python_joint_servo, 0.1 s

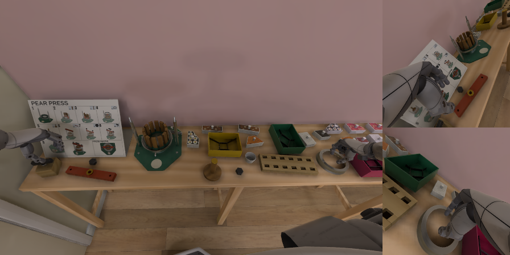R joints -12 77 -33 54 -19 23 104, 370 -810 898, 0 1 -100, 97 -24 0, 19, tips 15 26 135, 16 75 135, 7 47 80, -11 43 71. L joints 53 83 -73 107 94 -31 -13, 607 399 1058, 0 0 -100, -72 70 0, 48, tips 13 -18 134, 24 -83 136, 6 -83 135, -11 -84 131. Torso joints 901. Base. Head -15 48. Camera 130 -23 1598, 64 -17 -75, -26 -97 0
right.servo_j([-0.206, 1.336, -0.574, 0.935, -0.326, 0.402, 1.811])
right.gripper.move(0.019)
right.move_thumb(0.015, 0.026, 0.135)
right.move_index(0.016, 0.075, 0.135)
right.move_middle(0.007, 0.047, 0.080)
right.move_ring(-0.011, 0.043, 0.071)
left.servo_j([0.932, 1.455, -1.273, 1.871, 1.641, -0.542, -0.235])
left.gripper.move(0.048)
left.move_thumb(0.013, -0.018, 0.134)
left.move_index(0.024, -0.083, 0.136)
left.move_middle(0.006, -0.083, 0.135)
left.move_ring(-0.011, -0.084, 0.131)
torso.move(0.901)
base.move(0.000, 0.000, 0.000)
head.move(-0.263, 0.839)

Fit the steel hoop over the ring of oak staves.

right.servo_j([-0.190, 1.319, -0.582, 0.911, -0.328, 0.401, 1.797])
right.gripper.move(0.018)
right.move_middle(0.006, 0.047, 0.080)
head.move(-0.260, 0.838)
